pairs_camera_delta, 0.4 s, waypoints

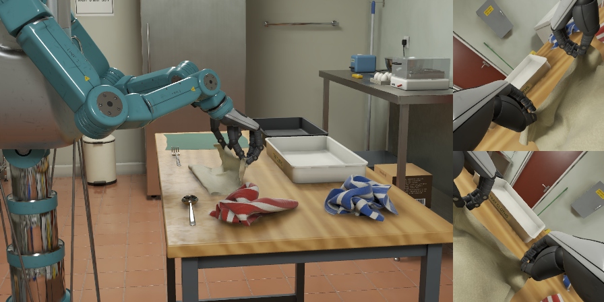R 45 20 1610, 5 97 22, 95 -11 30, 0, tips 16 46 122, 22 57 125, 5 54 124. L -1 -16 1785, 5 98 21, -100 6 -3, 0, tips 16 -44 122, 23 -56 125, 4 -54 124. Base. Camera 437, -1 -98 -21

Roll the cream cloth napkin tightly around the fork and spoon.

R: position x=-35 y=-5 z=-12 rotation rx=+0.3 ry=-1.2 rz=-0.7 grip=+1 thumb thumb_x=+2 thumb_y=+19 thumb_z=-9 index index_x=-2 index_y=-16 index_z=-7 middle middle_x=+0 middle_y=-6 middle_z=-3 | L: position x=-36 y=-5 z=-11 rotation rx=+0.1 ry=-1.1 rz=-0.8 thumb thumb_x=+2 thumb_y=-20 thumb_z=-10 index index_x=-2 index_y=+15 index_z=-6 middle middle_x=+1 middle_y=+7 middle_z=-3 | base forward=+0 left=+0 turn_left=+0.0
